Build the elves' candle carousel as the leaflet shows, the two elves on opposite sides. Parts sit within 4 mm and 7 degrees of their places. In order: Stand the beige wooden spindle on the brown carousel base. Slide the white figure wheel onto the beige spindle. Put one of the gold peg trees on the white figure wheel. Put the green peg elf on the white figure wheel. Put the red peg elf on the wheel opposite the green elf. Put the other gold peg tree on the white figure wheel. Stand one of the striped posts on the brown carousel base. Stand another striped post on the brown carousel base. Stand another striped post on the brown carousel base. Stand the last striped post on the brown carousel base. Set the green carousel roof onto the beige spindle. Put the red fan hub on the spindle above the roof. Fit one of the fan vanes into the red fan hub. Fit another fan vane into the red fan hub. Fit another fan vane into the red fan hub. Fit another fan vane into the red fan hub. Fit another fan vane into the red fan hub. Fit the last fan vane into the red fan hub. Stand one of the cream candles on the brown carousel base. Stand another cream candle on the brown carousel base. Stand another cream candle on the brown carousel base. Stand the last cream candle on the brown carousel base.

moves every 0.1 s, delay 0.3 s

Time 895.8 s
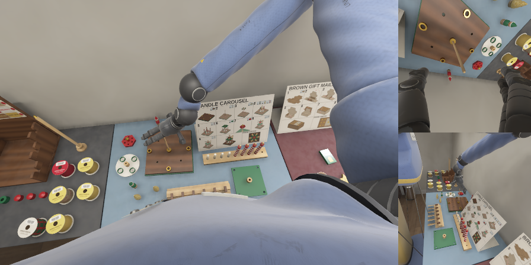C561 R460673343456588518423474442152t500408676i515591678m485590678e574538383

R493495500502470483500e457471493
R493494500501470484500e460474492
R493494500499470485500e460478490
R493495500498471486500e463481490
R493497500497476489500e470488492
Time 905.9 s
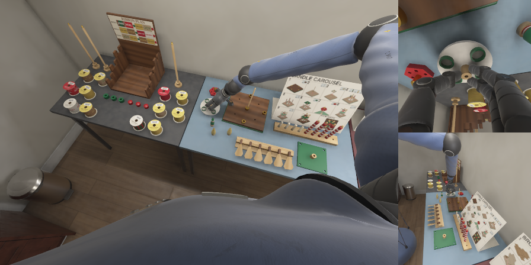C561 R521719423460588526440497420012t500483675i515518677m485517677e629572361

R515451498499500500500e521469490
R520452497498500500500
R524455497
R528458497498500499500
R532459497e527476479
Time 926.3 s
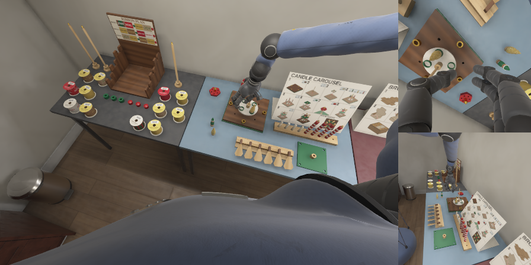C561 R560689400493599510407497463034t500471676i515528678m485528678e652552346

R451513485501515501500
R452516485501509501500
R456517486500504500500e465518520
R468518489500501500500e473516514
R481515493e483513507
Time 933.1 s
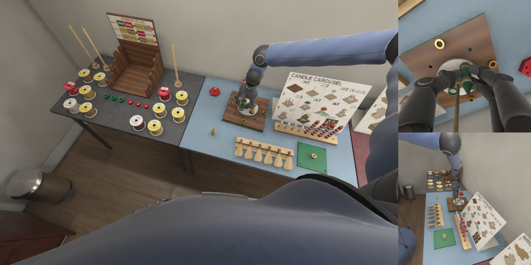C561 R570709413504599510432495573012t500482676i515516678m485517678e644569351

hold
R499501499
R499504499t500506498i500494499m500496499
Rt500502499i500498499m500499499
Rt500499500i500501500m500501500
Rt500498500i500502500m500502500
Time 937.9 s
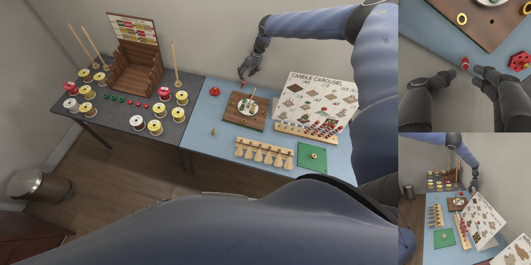C561 R581703471493599512403496477034t500471677i515528678m485528678e618564368

R500527498
R500526498t500504500i500496500m500496500
R499521499t500503499i500497499m500499500
R499514498t500506498i500494498m500496499
R499506498t500501500i500498500m500499500
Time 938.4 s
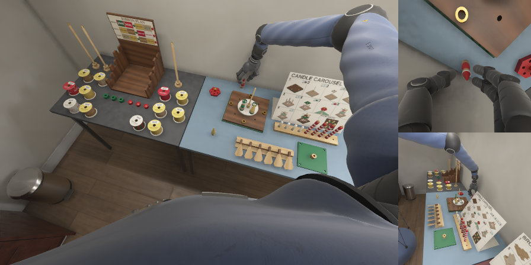C561 R581715471493599512403496477034t500471677i515528678m485528678e613571369

Rt500504499i500496499m500496499
Rt500500501i500500501m500498501
Rt500501500i500499500m500499500
Rt500501501i500498501m500499501
Rt500503500i500496500m500496500
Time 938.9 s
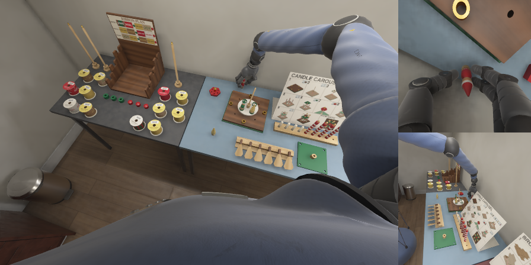C561 R581722471493599512403496477024t500476676i515522677m485524677e610576369

Ri500496500
Rt500504500i500495500m500495500
Rt500504500i500495500m500495500
Ri500495500m500495500
Rt500499500i500499500m500499500
Rt500504498i500497498m500497498
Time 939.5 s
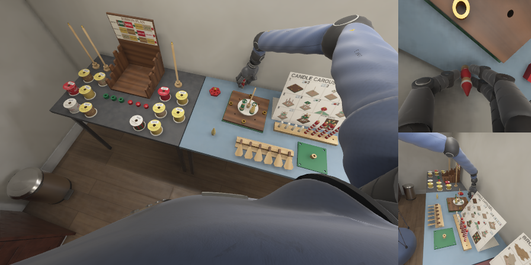C561 R581722471493599512403496477016t500480676i515518678m485519678e610576369

Rt500509496i500494497m500494497
Rt500512496i500492497m500492497
R500493499t500511496i500492497m500493498
R500488499
R499486498
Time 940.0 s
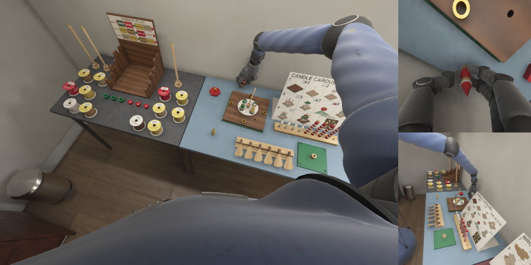C561 R581722471493599512403496477012t500481676i515516678m485516677e610576369

R499488497
R500492499
hold
hold
hold
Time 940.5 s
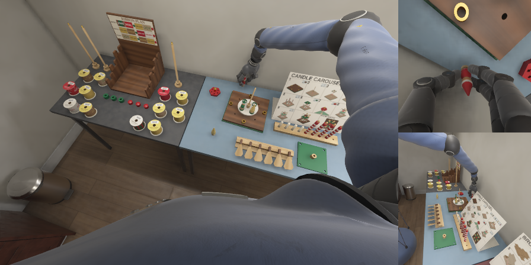C561 R581718471493599513403496477012t500482676i515516678m485516678e612573369

hold
hold
R500497498
hold
R499497498
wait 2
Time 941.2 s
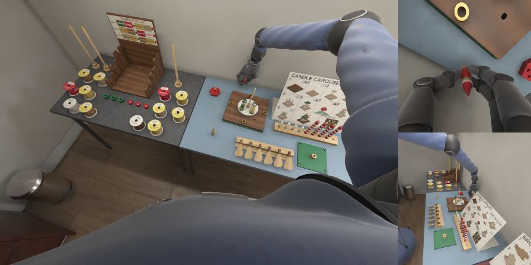C561 R581717471493599512403496477012t500482676i515516678m485516678e612573369

hold
R501490493500493499500
R502483486500485498500
R504481479499477497500e509479499
R506484473498470497500e510481498
R506487472497466498500e511489495
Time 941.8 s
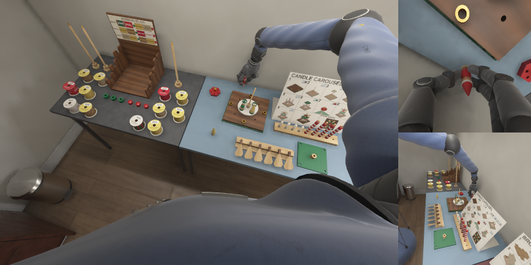C561 R581716469493599512404497473012t500482676i515516678m485516678e614571369

R506490472497465498500e511496495
R505491474498466499500e511496495
R505492475498466499500e508494496
R505492473498465500500e509496496
R505492472498465500500e510498495
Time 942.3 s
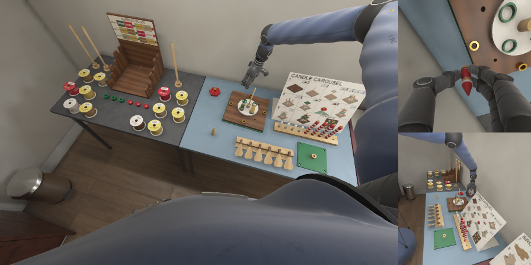C561 R584709456493600506433499426012t500482676i515516678m485516678e623561366

R507493470498466501500e513501493
R506494468498467501500e513499492
R509495461498472501500e521500485
R509497457498480501500e525504482
R508503463499489501500
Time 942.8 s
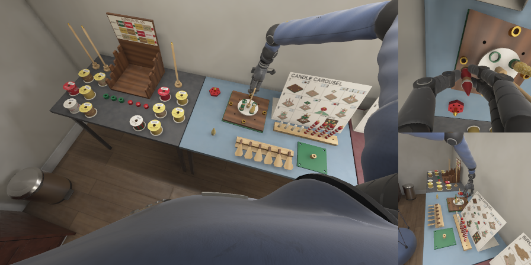C561 R587705442492600498491497400012t500482676i515516678m485516678e632557361

R504508476
R502507488
hold
hold
hold
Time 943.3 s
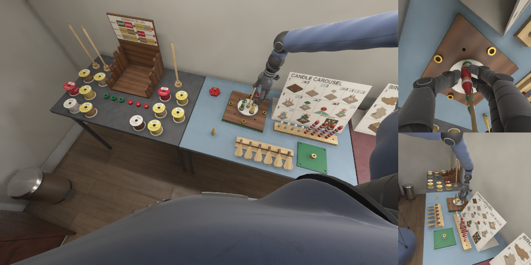C561 R591706425491599494523496403012t500482676i515516678m485516678e644557352

R499499498
R498501497
R498502498
R499502499
R499502499
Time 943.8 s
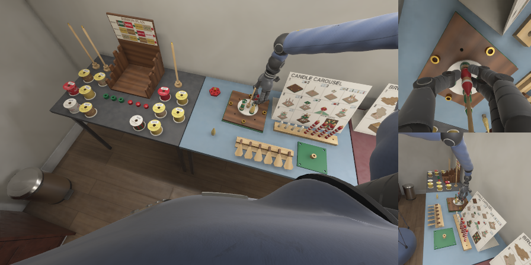C561 R592707423491599493523495403012t500482676i515516678m485516678e644557352

R499502498
hold
R499499499
hold
hold
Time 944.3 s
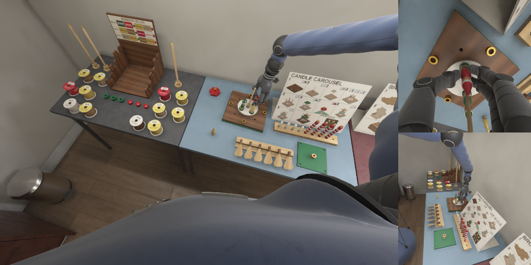C561 R591709422491599493523495403012t500482676i515516678m485516678e644558352

hold
hold
hold
R499499499
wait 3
R499500499
R499503499t500507498i500493498m500494498
Rt500502499i500498499m500498499
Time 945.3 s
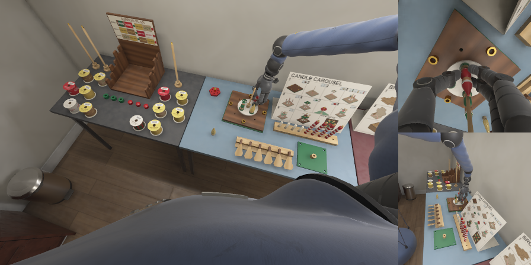C561 R591710423491599493523495403012t500482676i515516678m485516678e643559352

Rt500499500i500501500m500501500
Rt500498500i500502500m500502500
R499499498t500497500i500504500m500504500
Rt500497500m500504500
Ri500503500
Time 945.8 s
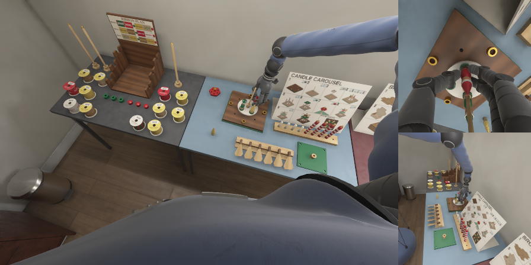C561 R591711423491599493523495403013t500481676i515517678m485517678e643559353

Ri500503500m500503500
Rt500499500
Rt500499500i500502500
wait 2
R499489499t500499500
R499480499
R499474499
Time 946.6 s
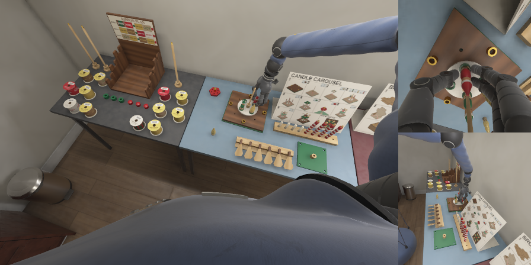C561 R591711422491599493523495403023t500477676i515523678m485523678e643560353

R500473498
R500473499
R499473499
R498469499500498500500e502483500
R497465498500495500500t500495500i500505500m500505500
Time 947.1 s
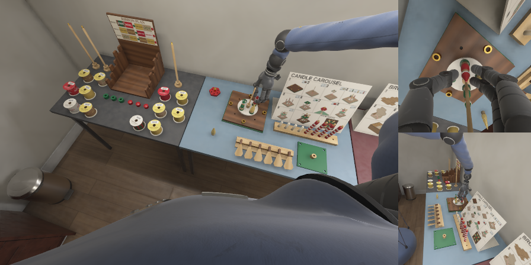C561 R591702422491599493523496403024t500476676i515523678m485523678e646555350

R493457496500490500500t500493500i500507500m500508500
R489453491500486499500
R481455486500484499500i500504500
R473463481500482499500
R468474478499481499500e490483507
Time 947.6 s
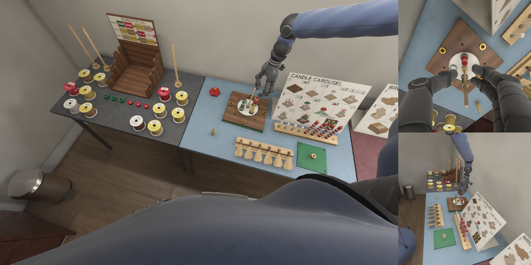C561 R590685422492599493531496405031t500472676i515526678m485526678e649545348

R465484476499481500500e488489509
R466493475499482500500e487494510
R467498476499482500500
R467503477500482500500
R468506477500482500500
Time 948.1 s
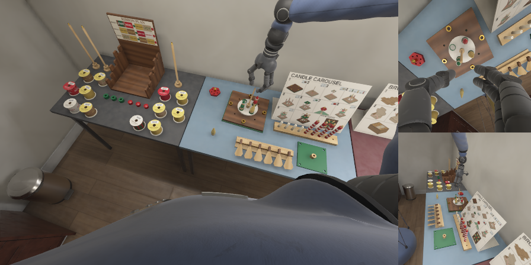C561 R578668414495600492557496418039t500469676i515530678m485530678e647534349

R469509476499482500500
R470511478499482500500
R469513478499482500500e478504516
R470514478499482500500e477505516
R470515479499482501500e478508515
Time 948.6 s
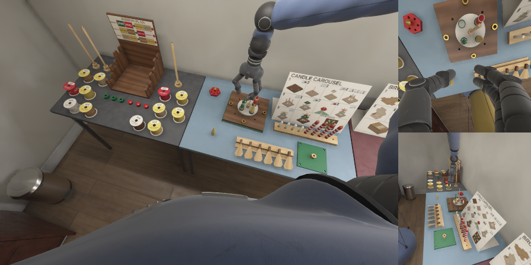C561 R559670400499600490584496446039t500469676i515530678m485530678e639533355

R471517478499482501500e477509515
R470520478499482501500
R469522478499482500500
R469525477499482500500
R468528476499482501500
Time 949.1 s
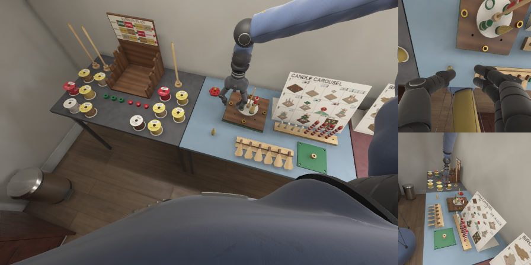C561 R544679389502599489597495478039t500469676i515530678m485531678e626536364

R469533477499483501500
R473535479499485501500e478542509
R482531486499490501500
R492523493500494501500
R496511497500497500500
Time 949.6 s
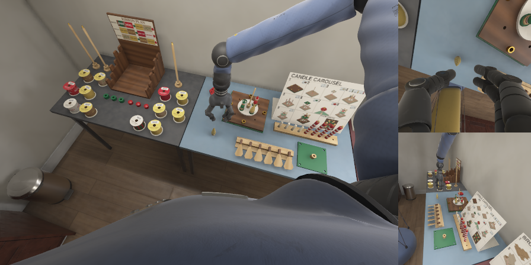C561 R529692378505599488600496508039t500469676i515530678m485531678e608546374

R498503498500499500500
hold
hold
R500505499
R501512500
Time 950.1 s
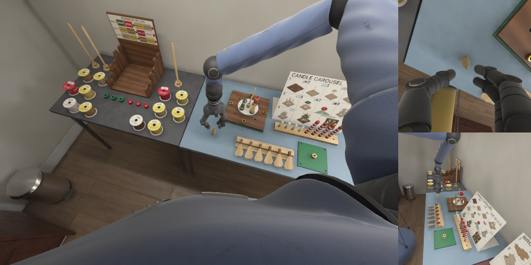C561 R522704373507599487597496523039t500469676i515530678m485531678e603556375

R500520500
R500526499501500500500
R499528499
R499527499t500503500i500496500m500497500
R499521499t500504500m500496500e503524495
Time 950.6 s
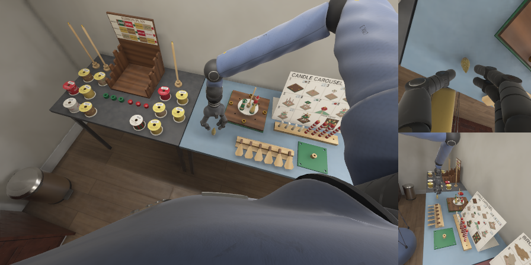C561 R523710374507599487597497523039t500469676i515530678m485531678e603560376

R500515498i500496500m500496500e509526492
R500507499t500501500m500499500
R499502499t500505499i500496499m500496499
Rt500501500i500499500m500499500
Rt500504499i500496499m500496499
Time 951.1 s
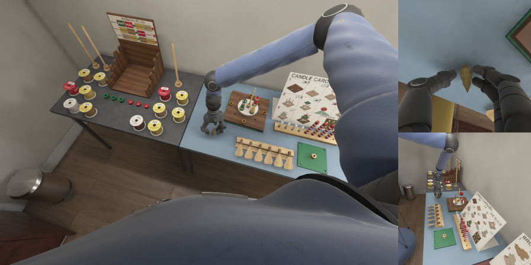C561 R523724373507599487597497523032t500472676i515527678m485527678e602573374

Rt500503501i500496501m500497501
Rm500497501
Rt500502501i500496501m500497501
Rt500504500i500495500m500495500
Rt500499500i500499500m500495500
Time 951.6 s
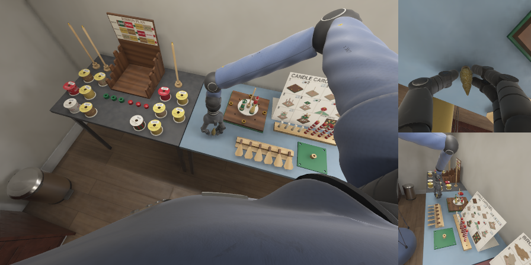C561 R523725374506599488597497523025t500476676i515523678m485524677e602574374

Ri500500499m500495500
Rm500495500
Rt500504499i500496499m500499499
Rt500510497i500492498m500497498
R499498499t500509497i500493498
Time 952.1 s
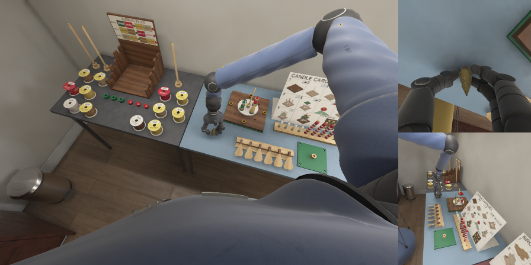C561 R523725374506599488597497523021t500476677i515521679m485519678e602574374

R499494499t500509497i500493498m500496498
R499489499i500492498m500495499
R500487499
R500488499
R499492499m500495498
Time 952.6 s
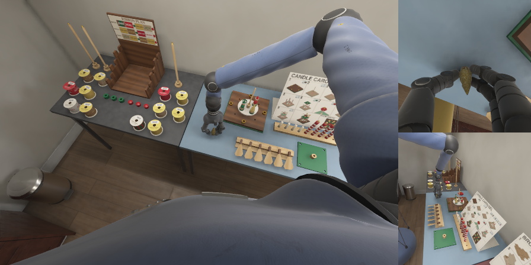C561 R523724374506599488597497523018t500478676i515519678m485518678e602573374

R499497499
hold
hold
R505495505
R512491513
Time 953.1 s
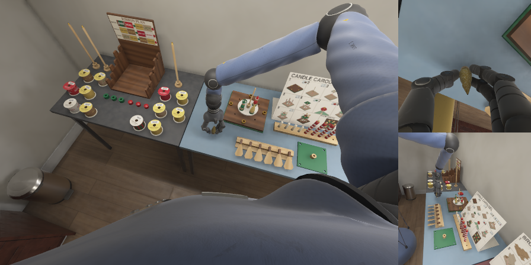C561 R523720374506599488597497523017t500478676i515519678m485517678e603571374

R518490525
R520490535
R520489542501500500500
R518487544
R517485543502500500500
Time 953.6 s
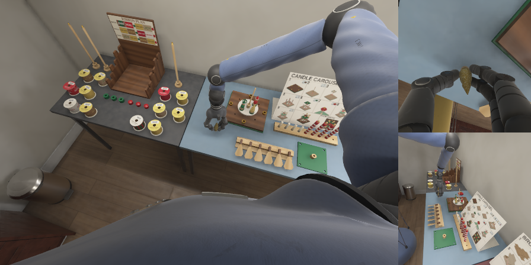C561 R526718378506599488597497523017t500478676i515519678m485517678e607568373

R518484542
R521484542502501500500e503486500
R525485541e503489500
R530487537502500500500e507492498
R534489533
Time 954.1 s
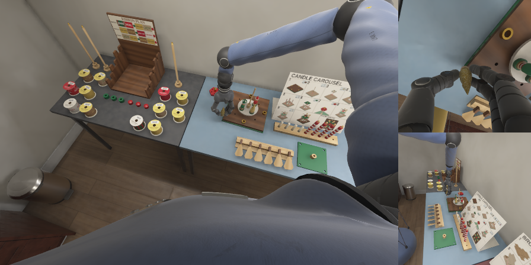C561 R537712401506599489597497523017t500478676i515519678m485517678e611562372

R539493527
R543498522502500499500
R545502516i500491497m500496499
R543505510
R534508504
